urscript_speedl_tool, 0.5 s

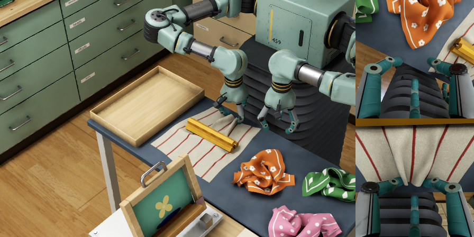R 137 1309 1488, 6 100 6, -30 -4 95, 44, tips 0 -35 144, 23 14 143, -24 14 143. L 258 1219 1331, 0 100 1, -96 0 -29, 60, tips 0 38 147, 33 -19 146, -33 -19 147. Base. Camera 1324, -3 66 75, 100 5 0

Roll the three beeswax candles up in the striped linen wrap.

speedl(in_tool([0.005, -0.002, -0.001, 0.00, 0.00, 0.00]), a=5) # right
rq_move(115) # right
set_thumb([0.000, -0.029, 0.003]) # right
set_index([0.033, 0.019, 0.003]) # right
set_middle([-0.026, 0.016, 0.004]) # right
speedl(in_tool([0.000, 0.000, 0.000, 0.00, 0.00, 0.00]), a=5) # left
rq_move(146) # left
set_thumb([0.000, 0.000, 0.000]) # left
set_index([0.000, 0.000, 0.000]) # left
set_middle([0.000, 0.000, 0.000]) # left
set_base([0.000, 0.000, 0.000])
